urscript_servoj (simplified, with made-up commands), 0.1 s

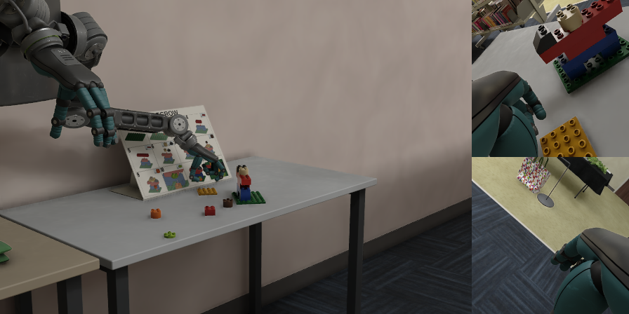R joints 44 47 -22 113 46 -96 31, 563 -298 1137, 0 0 -100, 100 0 0, 96, tips 15 -12 123, 21 106 124, 4 106 125, -13 107 122. L joints -44 21 61 85 64 -45 -25, 92 753 779, 0 0 -100, -75 -66 0, 33, tips 15 -14 110, 15 -80 111, 6 -44 74, -10 -40 66. Torso joints 403. Base. Camera 1295 -1034 1308, -51 84 -20, 85 52 0
right: servoj([0.7665, 0.8166, -0.3852, 1.9641, 0.8042, -1.6833, 0.5462])
right: rq_move(0)
right: set_thumb([0.015, -0.012, 0.123])
right: set_index([0.021, 0.106, 0.124])
right: set_middle([0.004, 0.106, 0.125])
right: set_ring([-0.013, 0.107, 0.122])
left: servoj([-0.7743, 0.3720, 1.0583, 1.4765, 1.1096, -0.7876, -0.4394])
left: rq_move(167)
left: set_thumb([0.015, -0.014, 0.110])
left: set_index([0.015, -0.080, 0.111])
left: set_middle([0.006, -0.044, 0.074])
left: set_ring([-0.010, -0.040, 0.066])
set_torso([0.403])
set_base([0.000, 0.000, 0.0000])

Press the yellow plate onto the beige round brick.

left: servoj([-0.7717, 0.3720, 1.0561, 1.4719, 1.1095, -0.7846, -0.4423])
left: rq_move(165)
left: set_middle([0.006, -0.044, 0.075])
left: set_ring([-0.010, -0.040, 0.067])
